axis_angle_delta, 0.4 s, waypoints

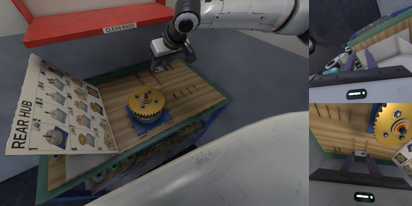R 548 -230 193, 50 4 -86, -8 100 0, 47. L 377 332 224, -3 -10 -99, 97 -25 0, 36. Base. Head -24 52. Camera 139 -30 501, 57 -25 -79, -40 -92 0

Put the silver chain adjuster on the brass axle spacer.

right position: -8.6 8.0 1.3; rotation: 0.17 0.90 0.40 0.5; gripper: 3.7
left position: 0.0 0.0 -0.1
base: 0.0 0.0 0.0
head: 0.1 0.0
